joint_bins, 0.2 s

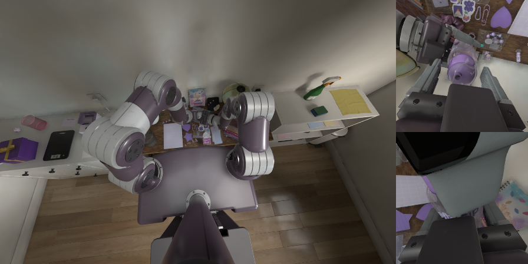R joints 3 57 78 41 -58 -70 -33, 466 -33 923, 57 76 -30, 75 -33 57, 71. L joints -31 19 62 92 1 -28 -158, 415 -22 1001, 49 -29 -82, 20 96 -22, 81. Torso joints 885. Camera 0 -7 1736, 37 -4 -93, -11 -99 0

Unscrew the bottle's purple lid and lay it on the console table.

128 128 128 128 128 128 128 165 128 129 128 127 129 127 127 220 128
